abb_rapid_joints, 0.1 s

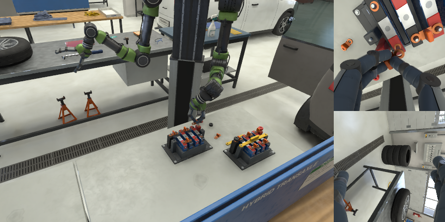R joints 61 5 126 0 -109 -1, 337 -672 389, 44 -76 -47, 24 -41 88, 126, tips 0 -75 146, 12 74 147, -12 74 147. L joints -5 -5 105 38 -95 105, 423 130 154, -6 4 -100, 8 -100 -4, 0, tips 0 9 146, 12 -5 146, -12 -9 147. Torso joints 841. Base. Camera 1377 127 911, -79 -14 -60, -20 98 3
T_ROB_R: MoveAbsJ [60.6,4.9,125.7,0.1,-108.7,-0.7], vmax, fine, tool0;
T_ROB_R: g_MoveTo 126.1;
T_ROB_R: Set_thumb [0.0,-74.9,145.6];
T_ROB_R: Set_index [11.5,73.7,146.7];
T_ROB_R: Set_middle [-11.5,73.7,146.7];
T_ROB_L: MoveAbsJ [-4.7,-4.6,104.9,37.6,-95.0,105.5], vmax, fine, tool0;
T_ROB_L: g_MoveTo 0.0;
T_ROB_L: Set_thumb [0.0,9.0,145.6];
T_ROB_L: Set_index [11.5,-5.3,145.5];
T_ROB_L: Set_middle [-11.5,-8.8,147.4];
Set_torso [841.4];
Set_base [0.0,0.0,0.0];

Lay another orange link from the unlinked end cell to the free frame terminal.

T_ROB_R: Set_index [11.5,73.6,146.8];
T_ROB_R: Set_middle [-11.5,73.6,146.8];
T_ROB_L: MoveAbsJ [-4.7,-4.7,104.8,37.5,-94.7,105.3], vmax, fine, tool0;
T_ROB_L: Set_thumb [0.0,5.0,144.1];
T_ROB_L: Set_middle [-11.5,-1.8,144.4];
Set_base [0.1,0.0,0.0];
